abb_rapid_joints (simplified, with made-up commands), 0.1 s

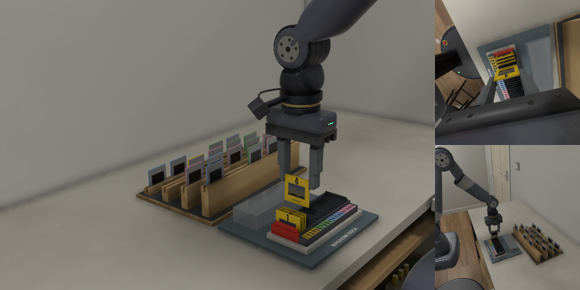R joints -9 30 106 0 45 -89, 423 55 122, 0 0 -100, 99 14 0, 49. Torso joints 540. Base. Camera -107 641 458, 75 -58 -33, -62 -78 -3
MoveAbsJ [-8.6,29.6,105.9,-0.2,44.7,-89.3], v10, fine, tool0;
g_MoveTo 49.4;
Set_torso [539.6];
Set_base [0.0,0.0,0.0];

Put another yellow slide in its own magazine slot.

MoveAbsJ [-8.6,29.9,106.1,-0.2,44.2,-89.4], v30, fine, tool0;
g_MoveTo 45.5;
